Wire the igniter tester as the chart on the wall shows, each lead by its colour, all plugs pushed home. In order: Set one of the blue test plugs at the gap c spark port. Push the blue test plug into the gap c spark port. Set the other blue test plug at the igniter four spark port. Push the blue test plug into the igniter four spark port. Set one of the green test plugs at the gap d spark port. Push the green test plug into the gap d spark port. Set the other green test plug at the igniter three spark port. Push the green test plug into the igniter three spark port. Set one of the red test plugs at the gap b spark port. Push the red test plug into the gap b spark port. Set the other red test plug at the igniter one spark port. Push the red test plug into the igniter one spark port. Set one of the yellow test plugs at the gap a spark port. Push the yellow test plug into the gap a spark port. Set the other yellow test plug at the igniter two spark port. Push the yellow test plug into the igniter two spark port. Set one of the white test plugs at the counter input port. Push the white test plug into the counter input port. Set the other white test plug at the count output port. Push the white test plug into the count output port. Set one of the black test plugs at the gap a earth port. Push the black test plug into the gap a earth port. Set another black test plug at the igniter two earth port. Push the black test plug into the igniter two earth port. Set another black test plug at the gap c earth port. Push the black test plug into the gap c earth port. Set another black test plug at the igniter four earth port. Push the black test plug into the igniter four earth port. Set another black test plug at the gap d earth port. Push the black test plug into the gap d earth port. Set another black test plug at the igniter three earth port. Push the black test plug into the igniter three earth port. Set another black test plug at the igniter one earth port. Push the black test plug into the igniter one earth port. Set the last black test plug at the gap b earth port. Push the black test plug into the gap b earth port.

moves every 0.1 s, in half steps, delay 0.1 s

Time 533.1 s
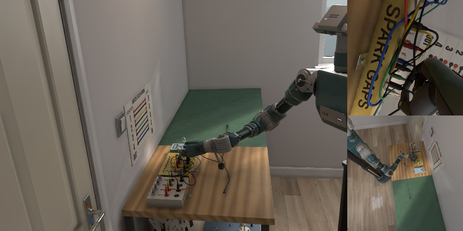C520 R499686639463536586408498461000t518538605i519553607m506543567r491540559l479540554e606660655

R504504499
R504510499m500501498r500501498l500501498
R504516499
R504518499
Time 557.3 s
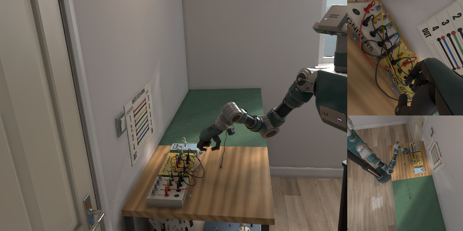C520 R526673611500598518400499504010t518529606i518564608m507543574r490540566l478539560e606665648

R540522551465514503500
R541526553465516503500
R543530557465516504500
R543534557468516506500
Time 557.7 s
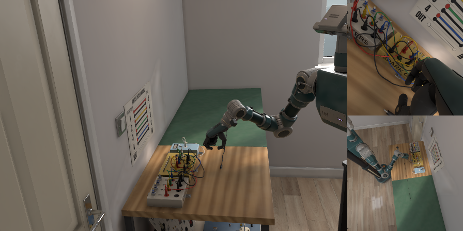C520 R535679622498599490401499516010t518529606i518564608m507543574r490540566l478539560e626669652

R543540559468514506500
R543544559468514506500
R539544552474512505500
R529538538482510504500
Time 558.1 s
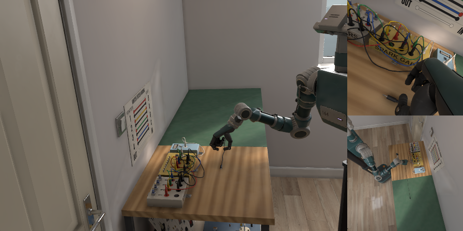C520 R543688633492595470403500525010t518529606i518564608m507543574r490540566l478539560e647671650

R516522520491504503500
hold
R499500498500500500500
hold
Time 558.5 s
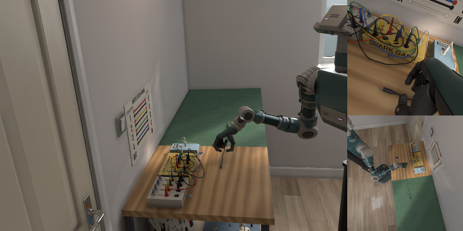C520 R544690635491594467403500526010t518529606i518564608m507543574r490540566l478539560e652671649

R500502496
R496516489502498499500
R489532481502496499500
R483542478500494500500
